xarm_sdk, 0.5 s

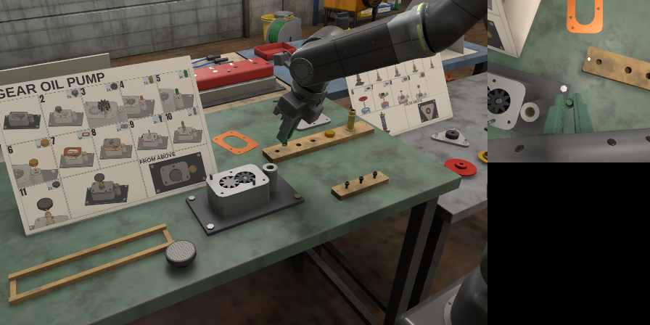R 535 128 961, 39 12 -92, 31 -95 1, 11. Camera -122 593 1401, 74 -40 -54, -49 -87 -3
arm.set_servo_cartesian([534.9, 128.4, 960.6, 179.3, -23.7, 18.3])
arm.set_gripper_position(86)

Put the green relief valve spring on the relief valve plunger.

arm.set_servo_cartesian([501.3, 189.3, 951.1, 179.3, -23.8, 22.5])
arm.set_gripper_position(59)
